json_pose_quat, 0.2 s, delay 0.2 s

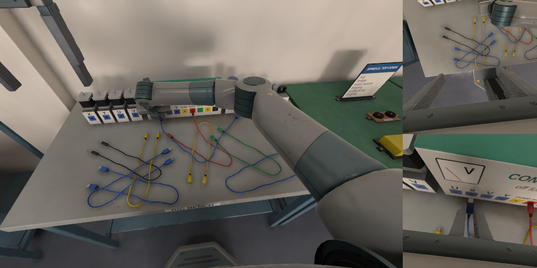R 735 121 51, 50 0 -87, 0 -100 0, 17. L 455 258 423, 0 0 -100, 0 -100 0, 128. Base. Camera 134 -7 594, 65 -8 -75, -12 -99 0
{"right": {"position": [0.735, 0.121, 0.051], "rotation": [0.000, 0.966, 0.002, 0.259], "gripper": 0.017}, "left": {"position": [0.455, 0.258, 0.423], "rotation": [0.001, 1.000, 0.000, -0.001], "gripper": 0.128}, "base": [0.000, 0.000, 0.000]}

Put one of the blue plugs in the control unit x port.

{"right": {"position": [0.744, 0.121, 0.052], "rotation": [0.002, 0.965, -0.002, 0.263], "gripper": 0.000}}
